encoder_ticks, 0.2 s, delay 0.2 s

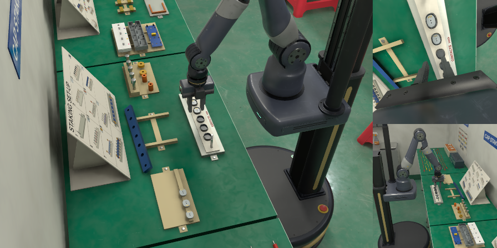R joints -1 32 116 0 32 91, 385 6 883, 1 0 -100, -100 0 -1, 33. Torso joints 526. Base. Camera 698 1082 1925, -18 -68 -71, -97 25 0
2035,2412,3363,2045,2409,3088,33,526,0,0,2048

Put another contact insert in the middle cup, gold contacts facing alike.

1877,2460,3252,2046,2473,3245,33,526,0,0,2048
